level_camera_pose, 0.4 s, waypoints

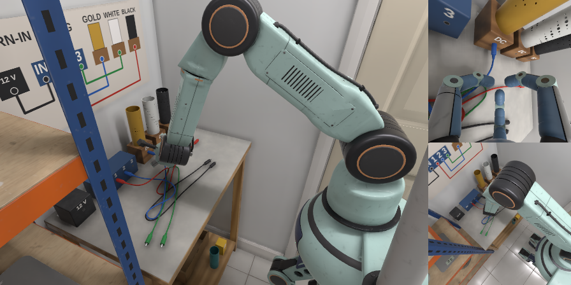R -172 555 730, -28 60 75, 71 -40 58, 20, tips 0 -18 133, 16 9 133, -15 9 133. Base. Camera 627, 0 57 82, 100 0 0
R457639433472560575571460558020t500500500i500500500m500500500 B500500500

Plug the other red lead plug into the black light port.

R474643455505570571589465529020
